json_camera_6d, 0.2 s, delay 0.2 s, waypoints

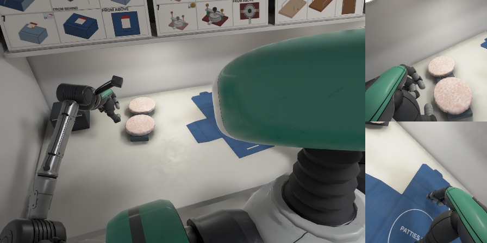R 172 -29 919, 0 77 64, -39 -59 71, 96, tips 15 -12 123, 21 106 124, 4 106 125, -13 107 122, -28 104 102. L -213 -26 773, 31 61 73, 23 69 -68, 18, tips 17 -24 106, 17 -70 107, 6 -44 74, -10 -40 66, -22 -39 60. Base. Camera 1406, 0 -77 -63
{"right": {"position": [0.172, -0.029, 0.919], "rotation": [-0.923, 0.249, -0.294, -0.386, -0.592, 0.708], "gripper": 0.096, "thumb": [0.015, -0.012, 0.123], "index": [0.021, 0.106, 0.124], "middle": [0.004, 0.106, 0.125], "ring": [-0.013, 0.107, 0.122], "little": [-0.028, 0.104, 0.102]}, "left": {"position": [-0.213, -0.026, 0.773], "rotation": [0.922, -0.381, -0.072, 0.234, 0.694, -0.681], "gripper": 0.018, "thumb": [0.017, -0.024, 0.106], "index": [0.017, -0.070, 0.107], "middle": [0.006, -0.044, 0.074], "ring": [-0.010, -0.040, 0.066], "little": [-0.022, -0.039, 0.060]}, "base": [0.000, 0.000, 0.000]}

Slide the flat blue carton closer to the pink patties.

{"right": {"position": [0.143, 0.006, 0.902], "rotation": [-0.924, 0.248, -0.290, -0.382, -0.592, 0.710], "gripper": 0.096, "thumb": [0.015, -0.012, 0.123], "index": [0.021, 0.106, 0.124], "middle": [0.004, 0.106, 0.125], "ring": [-0.013, 0.107, 0.122], "little": [-0.028, 0.104, 0.102]}, "left": {"position": [-0.213, -0.026, 0.773], "rotation": [0.922, -0.381, -0.072, 0.234, 0.694, -0.681], "gripper": 0.018, "thumb": [0.017, -0.024, 0.106], "index": [0.016, -0.070, 0.107], "middle": [0.006, -0.043, 0.075], "ring": [-0.010, -0.040, 0.066], "little": [-0.021, -0.039, 0.060]}, "base": [0.000, 0.000, 0.000]}
